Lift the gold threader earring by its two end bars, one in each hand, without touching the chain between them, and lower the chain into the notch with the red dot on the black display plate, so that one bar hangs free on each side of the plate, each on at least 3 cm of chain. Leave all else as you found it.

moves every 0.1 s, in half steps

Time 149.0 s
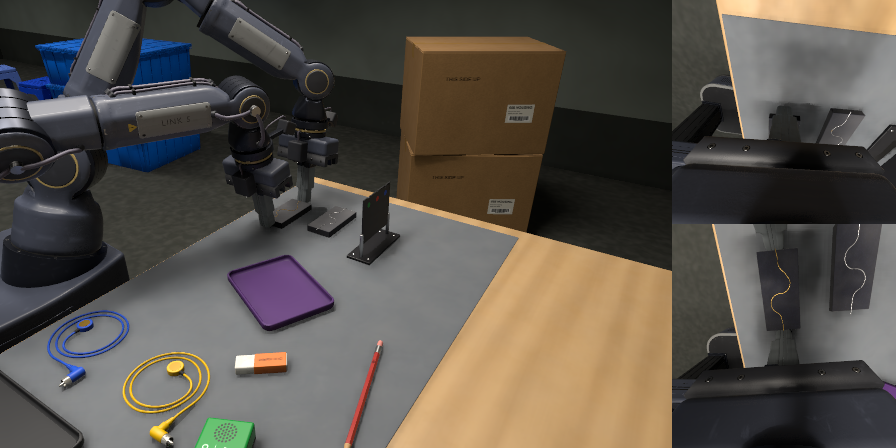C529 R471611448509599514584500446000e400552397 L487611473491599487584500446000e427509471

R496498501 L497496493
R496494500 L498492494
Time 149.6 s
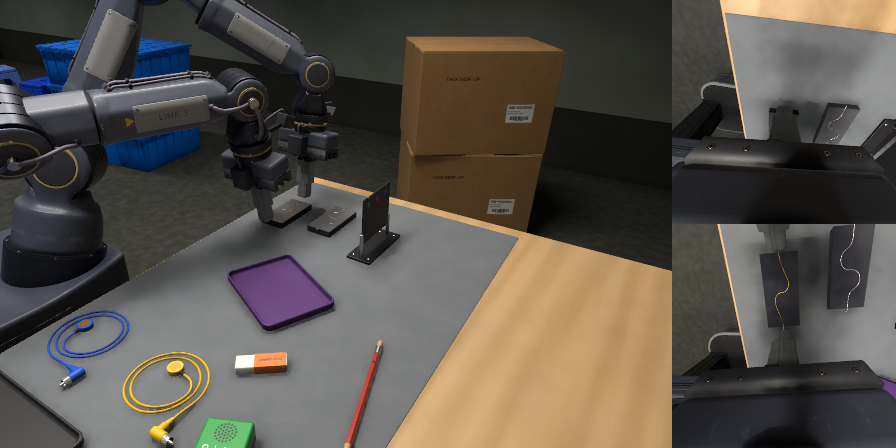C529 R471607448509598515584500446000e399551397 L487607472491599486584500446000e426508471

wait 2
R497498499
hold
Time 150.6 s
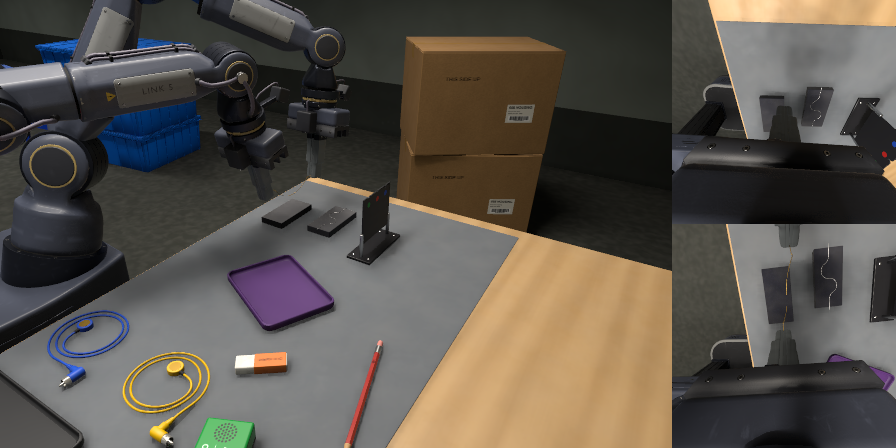C529 R472595447517596521582498443000e396540391 L493594468492598484579497439000e425508470

R521438494522510479500 L560436443492524495500
R534454494522510479500 L561450436493526494500
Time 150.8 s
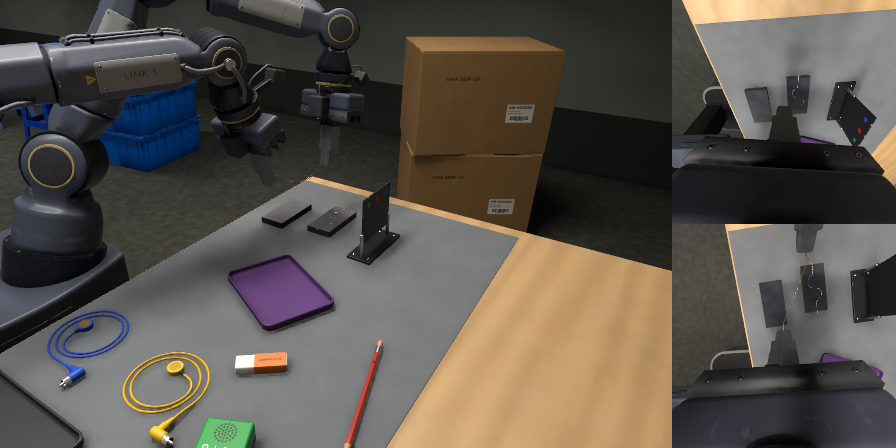C529 R475588446526592528579496439000e394534385 L500587462492598481573493432000e429509469

R544464492521512477500 L561460430493526494500
R553472488521512477500 L561468423492524495500
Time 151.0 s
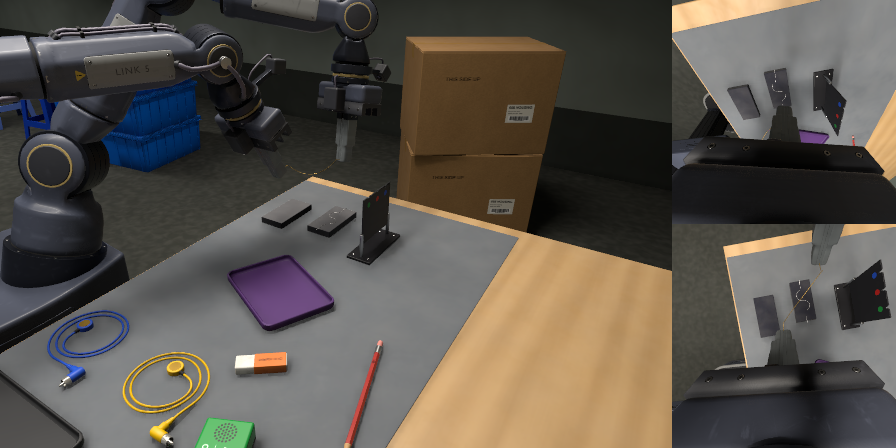C529 R480584445535587534576494435000e394532382 L507582454492598480565490425000e434512467

R562478483522510479500 L562476421491524493500
R572486475520510480500 L567484417491522493500
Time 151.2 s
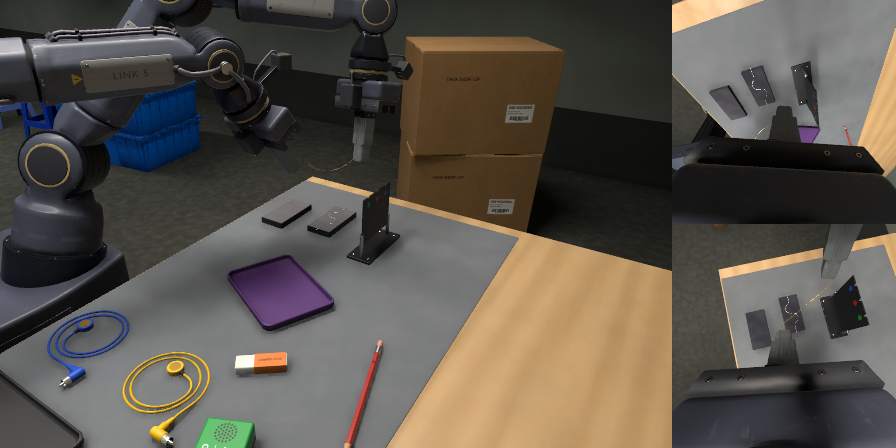C529 R485582444541583538574494433000e395533379 L513580448492597478560487421000e441516465

R578492468516510481500 L565490422493518494500
R572496469514506486500 L558494433496514495500
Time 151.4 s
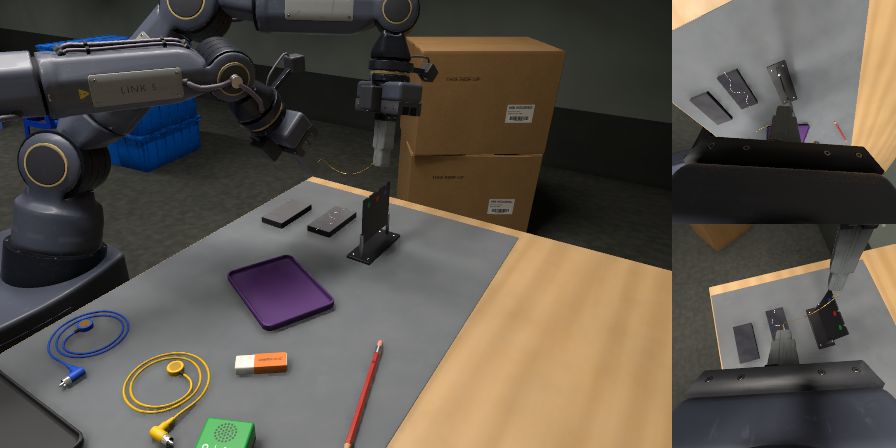C529 R496581440550575543570494429000e397536377 L522578437492597476552483416000e448522460

R556498472509504490500 L547496448497510497500
R541498478506504493500 L535496461497506499500
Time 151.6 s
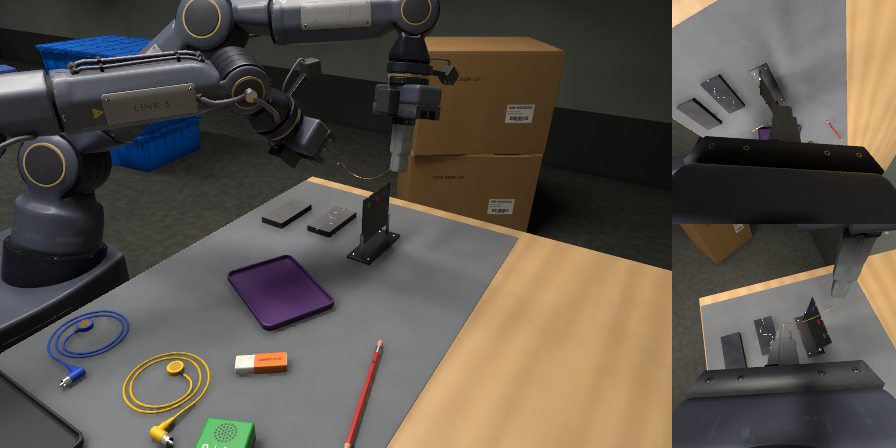C529 R502581437553572545569494428000e400541377 L528578431492596475548481414000e454528456

R527496486502502495500 L522498474497504499500
R512498491501500497500 L510498486
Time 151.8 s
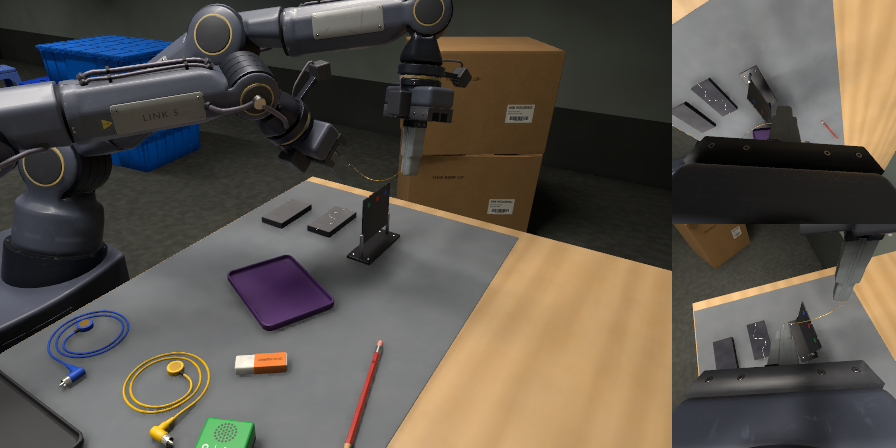C529 R505581436554571545568494427000e402545378 L530578429492596474547481414000e458533453

R503498497 L502498495
hold
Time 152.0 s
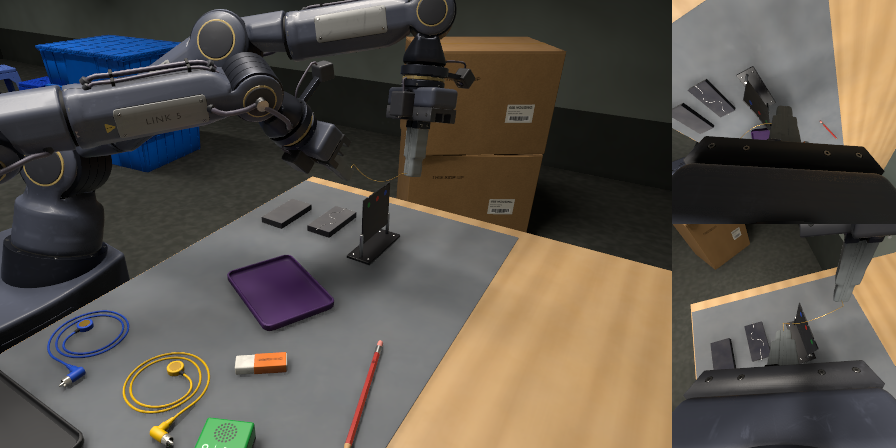C529 R507581435555570545568494427000e402546378 L531578428492596474546480414000e459534452

hold
hold
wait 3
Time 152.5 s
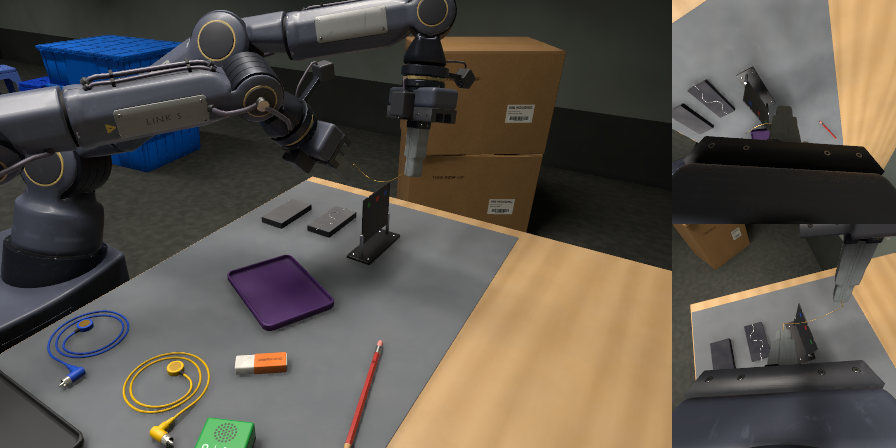C529 R507581435555570545568494427000e402546378 L532578428492596474546480414000e459534452

hold
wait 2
R497512499502502499500 L497512499503502501500
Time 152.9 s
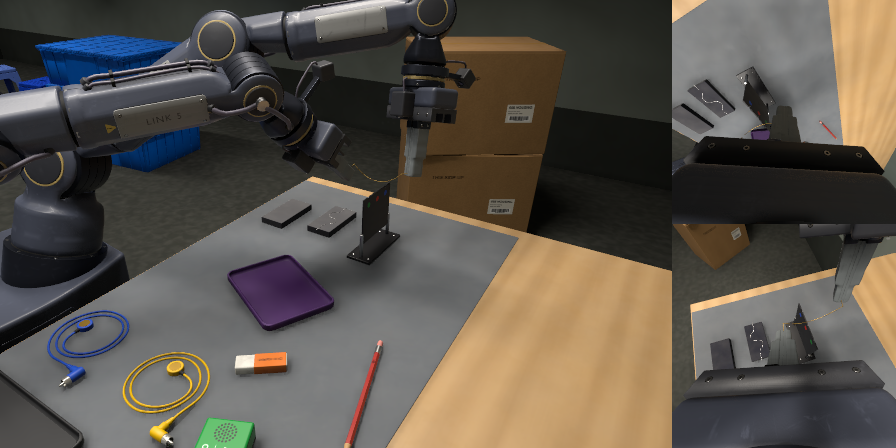C529 R507581435555570545568494427000e402546378 L532578428492596474546481413000e459534452

R497526499502504499500 L500526500503504501500
R497530497502504499500 L500532500501506502500
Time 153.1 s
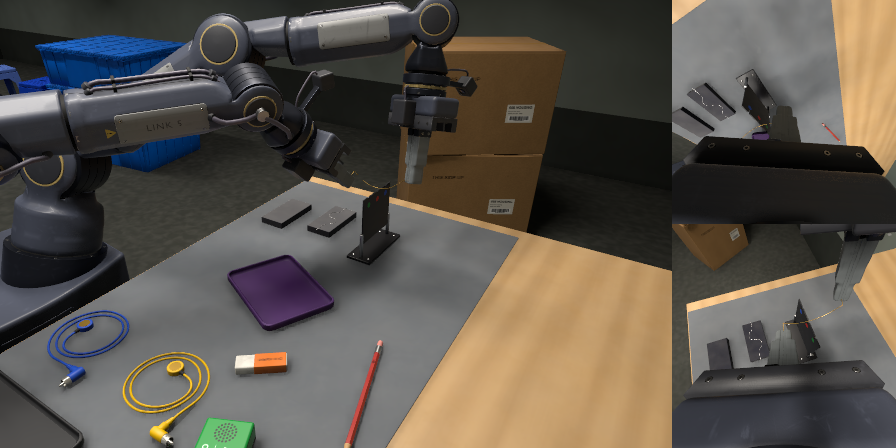C529 R507584435556570545567495426000e402546377 L532581428491596475545482413000e460536451

R497528499500504500500 L496530501501506504500
R497528499500504500500 L496530500503506503500
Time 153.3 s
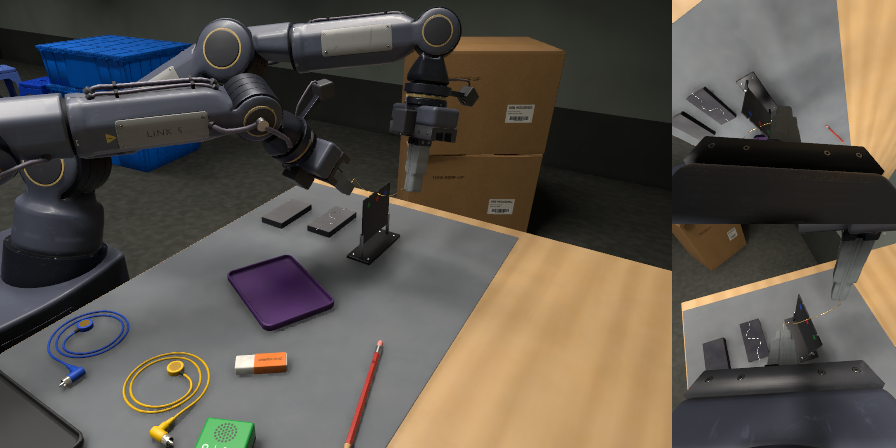C529 R507588435556570544566495425000e402546376 L532586428489596476543483411000e461537451

R496530501501504502500 L497530499503506503500
R497528497 L496530500501506504500
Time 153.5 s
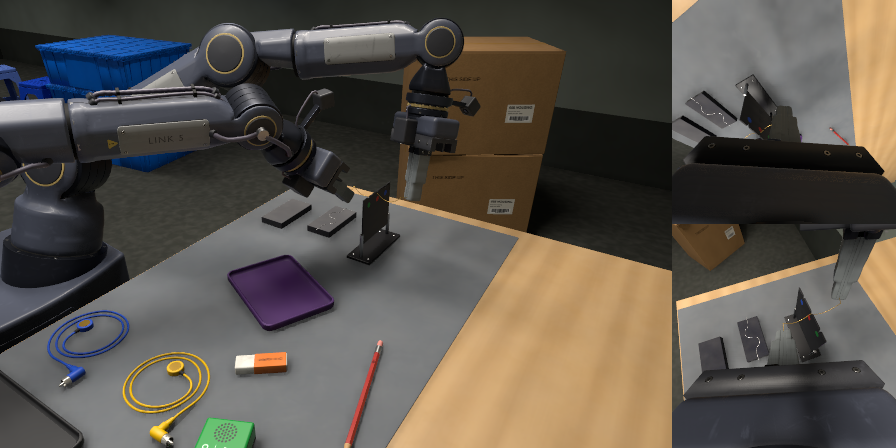C529 R507591435557570544565495424000e402546376 L532588428487597477541484410000e462539451

R497528499500502500500 L494528502501506502500
R497516499502502499500 L494516500
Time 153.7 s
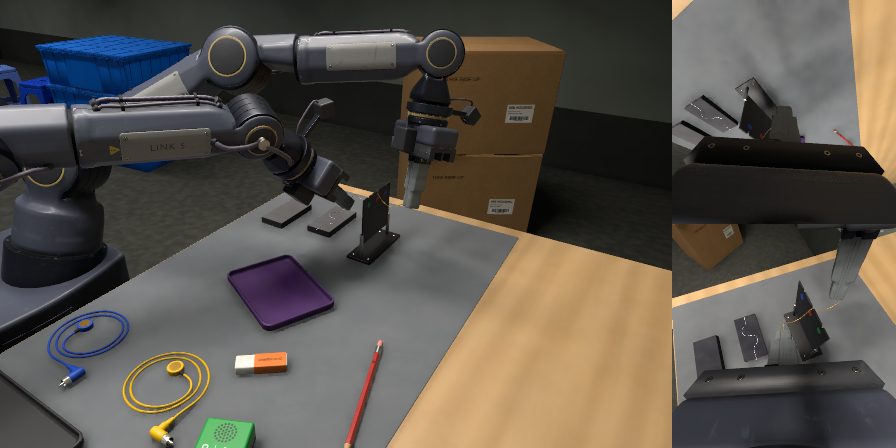C529 R507595435557570543564495423000e403547376 L532592428486596478539485409000e462540451

hold
R497498499
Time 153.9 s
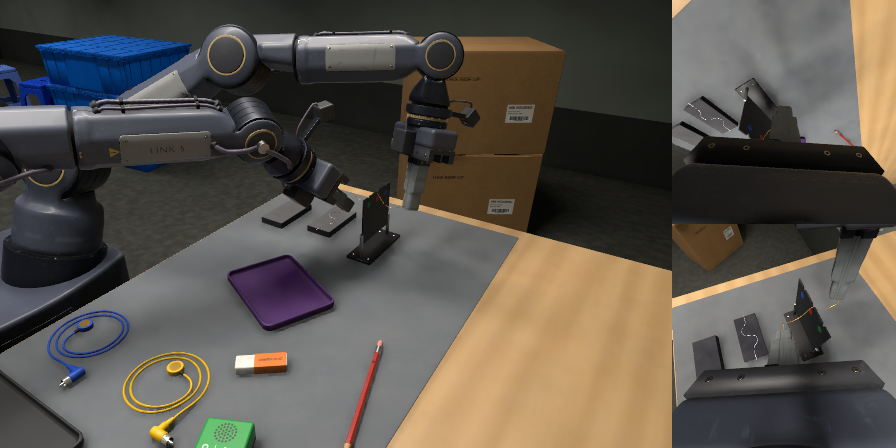C529 R507595435557570544564496423000e403547375 L532593428486596478539485409000e462539451

hold
hold
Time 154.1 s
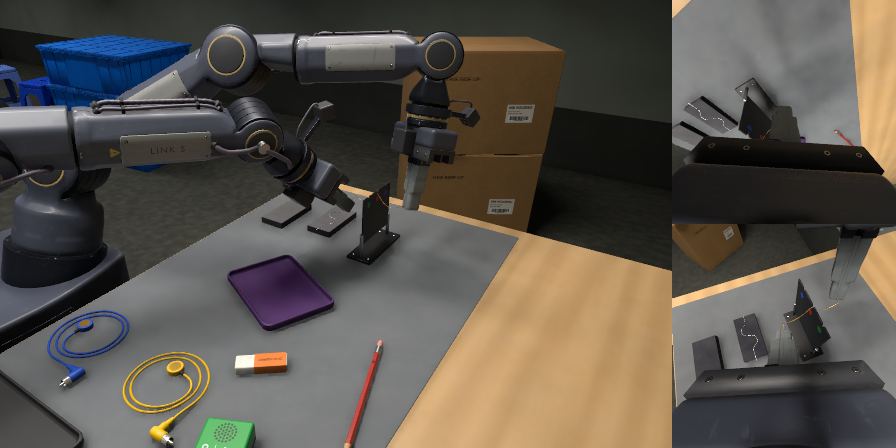C529 R507595435557570544564496423000e403547375 L532592428486596478539485409000e462539451

R499508498498502501500 L493510503501502502500
R504520494499502503500 L488522507501504504500
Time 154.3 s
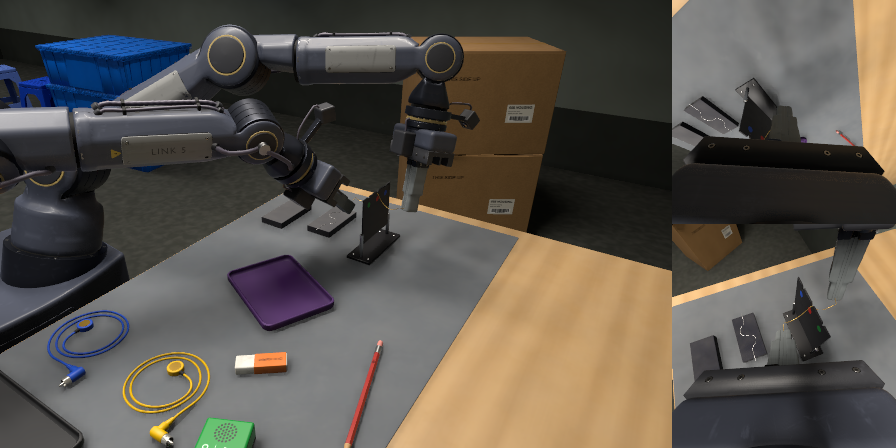C529 R508596434557570543563496423000e403548376 L531594428485596478538485409000e462539451

R510526492501502502500 L483526511501506504500
R513522489500502500516 L480522510501506502516
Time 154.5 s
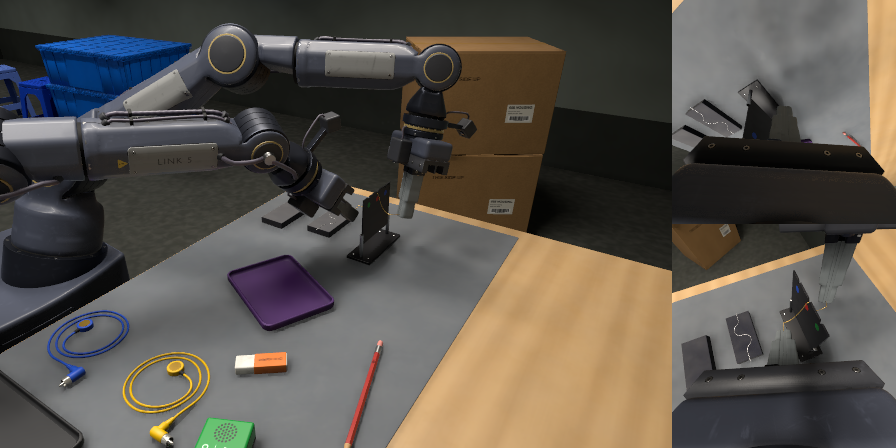C529 R509600433557571543563497422000e404551376 L529597429483596479536486408000e462539453

R508514493500502500500 L485512506
hold
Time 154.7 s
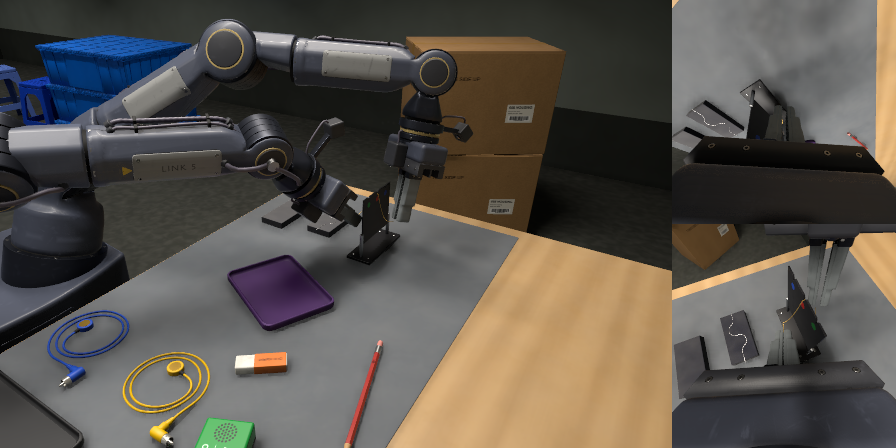C529 R510601433557571542562497422007e405553377 L528599430483596479536486408013e461538454

hold
hold
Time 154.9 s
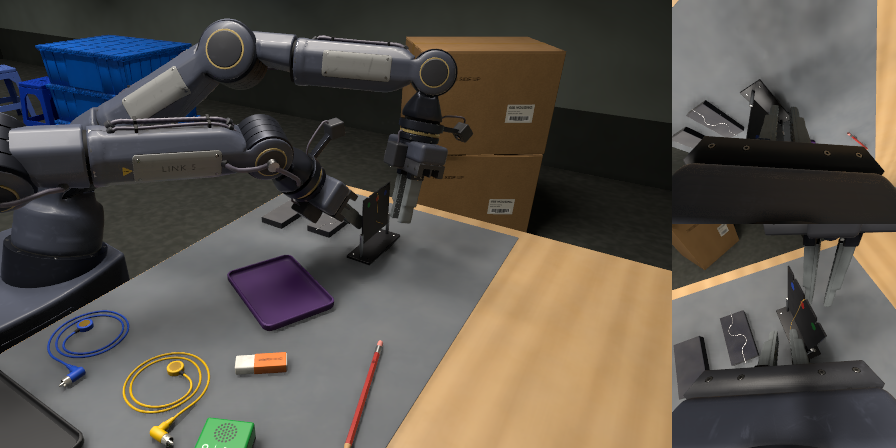C529 R510601433557571542562497422016e405553377 L528599430483596479536486408016e461538454

hold
R496496500 L498496501
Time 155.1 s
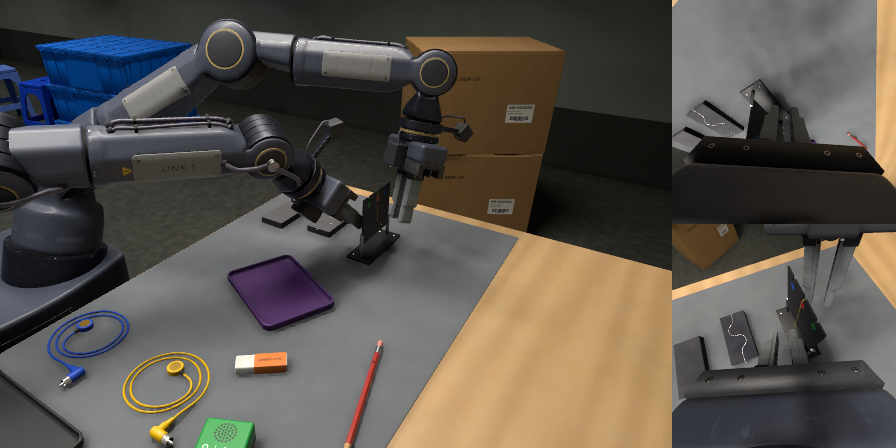C529 R510601433557571542562497422016e405553377 L528599430483596479536486408016e461538454

R490490497 L501492504
R483482494500500500504 L507484506500500496504
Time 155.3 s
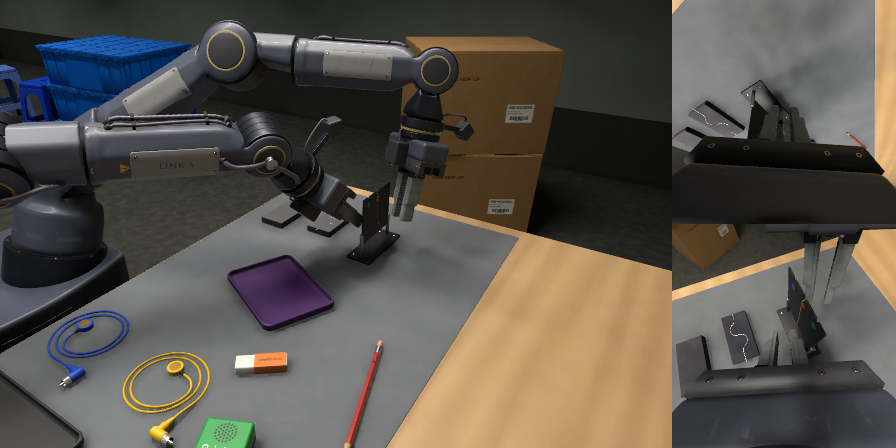C529 R510600433557571542562497422016e405552377 L529598430483596479536486408016e461538454

R470468488e486458469 L514474510501498491500
R458456486500500500524e479446461 L520462514499498487524
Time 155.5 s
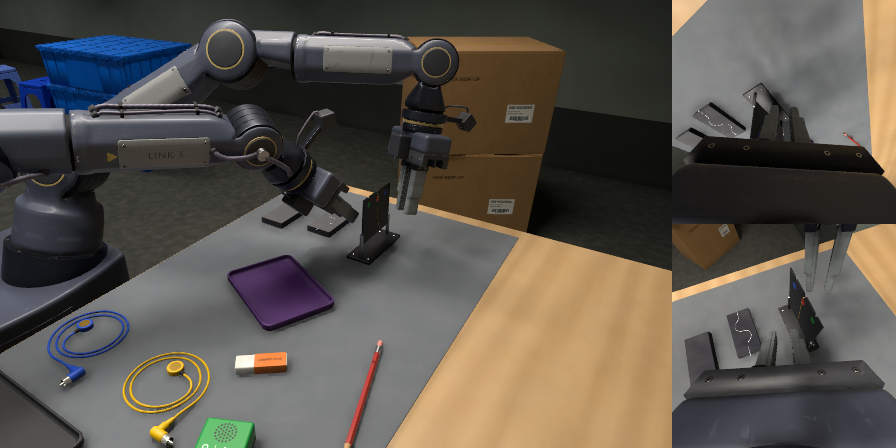C529 R506596431557570542562497422027e403547373 L531594432487597479536485408016e461538454

R452446482 L525456516499498485500
R450442480500500500536 L529452521500496483540
